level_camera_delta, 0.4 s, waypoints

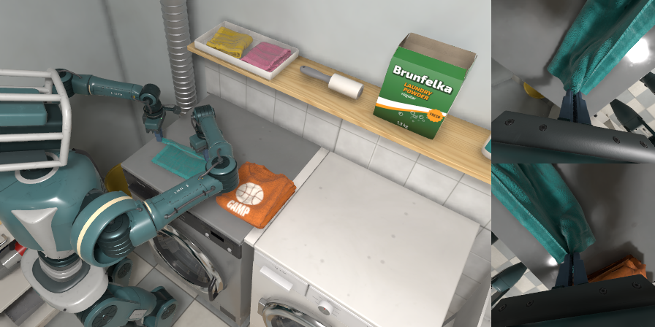R -127 1048 961, 1 100 0, 82 -1 58, 4. L -324 1051 1067, 0 100 0, -11 0 -99, 3. Base. Camera 1998, 1 75 66, 100 -1 0

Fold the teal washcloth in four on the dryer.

R488528478499521500499 L486528478500478501501 B500500500
